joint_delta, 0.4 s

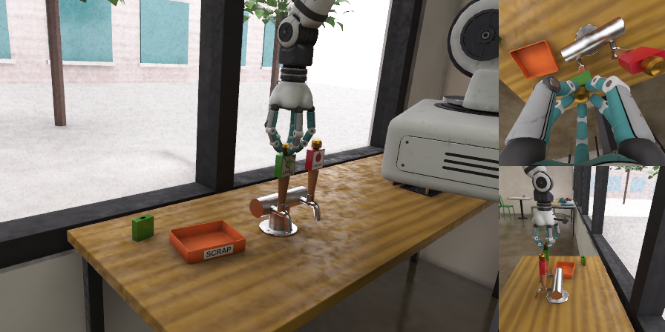R joints 21 20 128 0 33 167, 440 -143 252, 0 0 -100, -99 15 0, 30, tips 0 -22 146, 22 -7 147, 13 18 147, -14 20 146, -21 -7 147. Torso joints 816. Base. Camera 86 707 464, 45 -85 -28, -87 -48 7

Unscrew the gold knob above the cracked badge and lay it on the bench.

R499500499496501253479t500501500i492503500m498497499r504494500l503502499 B500500500
